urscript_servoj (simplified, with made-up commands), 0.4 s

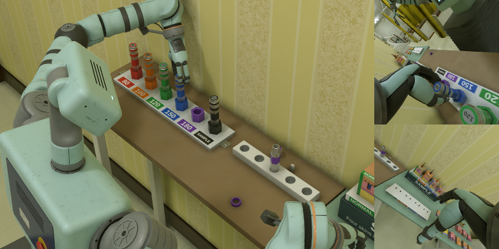R joints 129 134 -83 118 139 -106 46, 317 -471 329, 0 0 -100, 100 0 0, 81, tips 13 -10 103, 18 89 104, 3 90 105. L joints 76 71 -60 67 163 -111 -53, 529 339 126, 0 0 -100, 21 98 0, 33, tips 15 -17 104, 20 -63 105, 4 -62 105. Torso joints 225. Base. Camera -212 -875 1237, 39 63 -67, 82 -57 -5
right: servoj([2.2473, 2.3452, -1.4550, 2.0554, 2.4239, -1.8573, 0.8112])
right: rq_move(0)
right: set_thumb([0.013, -0.010, 0.103])
right: set_index([0.018, 0.089, 0.104])
right: set_middle([0.003, 0.090, 0.105])
left: servoj([1.3272, 1.2386, -1.0554, 1.1646, 2.8530, -1.9399, -0.9190])
left: rq_move(150)
left: set_thumb([0.015, -0.017, 0.104])
left: set_index([0.020, -0.063, 0.105])
left: set_middle([0.004, -0.062, 0.105])
set_torso([0.225])
set_base([0.000, 0.000, 0.0000])

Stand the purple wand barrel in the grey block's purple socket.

left: servoj([1.3553, 1.2899, -1.0398, 1.2673, 2.8008, -1.8055, -0.7720])
left: rq_move(86)
left: set_thumb([0.013, -0.007, 0.104])
left: set_index([0.020, -0.072, 0.105])
left: set_middle([0.005, -0.072, 0.105])
set_base([0.000, 0.000, -0.0001])
